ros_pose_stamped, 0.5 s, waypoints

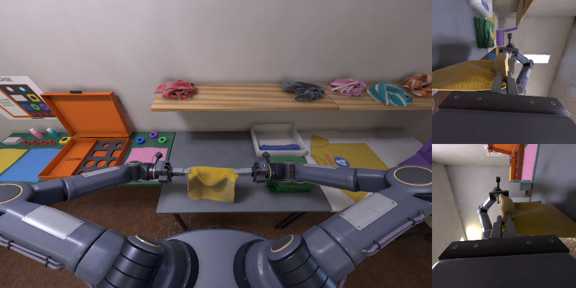R 375 -88 231, -1 100 -7, 9 -7 -99, 7. L 374 122 232, 1 -100 -7, -9 -7 99, 9. Base. Head 0 48. Camera 51 0 774, 67 0 -74, 0 -100 0
right_pose: {position: {x: 0.3746, y: -0.0882, z: 0.2311}, orientation: {x: -0.731, y: -0.036, z: -0.029, w: 0.681}}
right_gripper: {position: 0.0073}
left_pose: {position: {x: 0.3743, y: 0.1219, z: 0.2317}, orientation: {x: 0.731, y: -0.028, z: 0.033, w: 0.681}}
left_gripper: {position: 0.0092}
base: {forward: 0.0000, left: 0.0000, turn_left: 0.000}
head: {pan: 0.002, tilt: 0.837}

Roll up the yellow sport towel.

right_pose: {position: {x: 0.3746, y: -0.0882, z: 0.2309}, orientation: {x: -0.731, y: -0.030, z: -0.022, w: 0.681}}
right_gripper: {position: 0.0040}
left_pose: {position: {x: 0.3744, y: 0.1219, z: 0.2314}, orientation: {x: 0.731, y: -0.023, z: 0.028, w: 0.681}}
left_gripper: {position: 0.0044}
base: {forward: 0.0000, left: 0.0002, turn_left: 0.000}
head: {pan: 0.005, tilt: 0.836}
